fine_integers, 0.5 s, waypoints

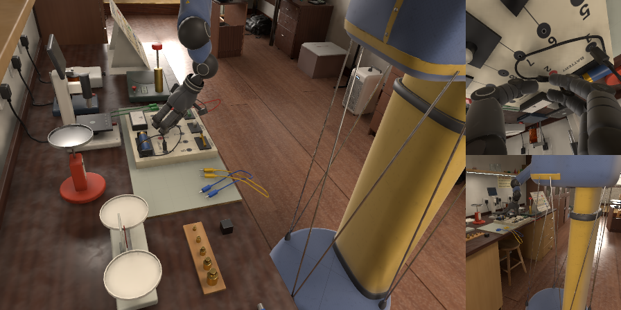R 679 -237 826, 46 -14 -88, 60 78 20, 15, tips 0 -20 158, 15 18 160, -15 17 160. Base. Camera 733 730 1431, -24 -77 -59, -97 23 9
67871,-23670,82558,9113,24766,461,1498,0,-1983,15846,1517,1812,16037,-1517,1718,15975,0,0,0

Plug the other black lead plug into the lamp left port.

67548,-23527,84745,9108,23421,567,1486,0,-2039,15871,1517,1829,16048,-1517,1783,15983,-5,6,5
